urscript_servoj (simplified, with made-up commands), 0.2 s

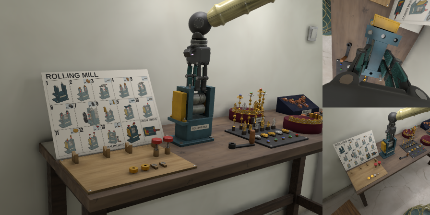R joints 153 37 7 95 139 63 133, 735 -483 212, 0 0 -100, 84 -55 0, 37. Torso joints 541. Base. Camera 369 740 400, 37 -90 -22, -92 -39 4
servoj([2.6617, 0.6472, 0.1243, 1.6534, 2.4206, 1.1027, 2.3164])
rq_move(171)
set_torso([0.541])
set_base([0.000, 0.000, 0.0000])

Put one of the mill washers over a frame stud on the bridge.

servoj([2.6785, 0.6443, 0.1263, 1.6470, 2.4278, 1.1251, 2.3123])
set_base([0.000, 0.000, -0.0002])
